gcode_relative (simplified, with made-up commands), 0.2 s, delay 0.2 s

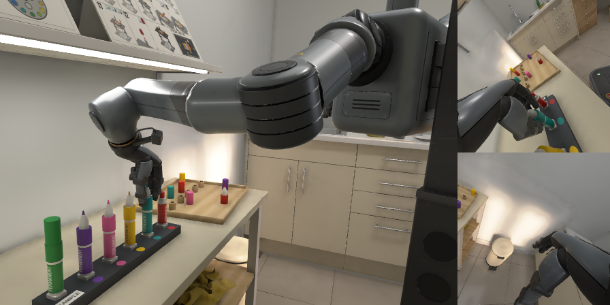R 380 -423 282, 0 -1 -100, 100 -1 0, 96, tips 17 -13 122, 29 106 123, 6 107 125, -18 107 121. L 394 438 116, -1 1 -100, -53 85 1, 26, tips 16 -26 124, 25 -68 124, 6 -68 125, -14 -42 57. Base. Camera -230 814 358, 69 -70 -18, -71 -71 4

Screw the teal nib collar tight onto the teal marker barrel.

T2 G91 G1 X0.2 Y-1.0 Z-0.2 A-0.2 B-0.2 C22.0 S28.5
T2 M100 (ring) 0.1 0.8 3.2
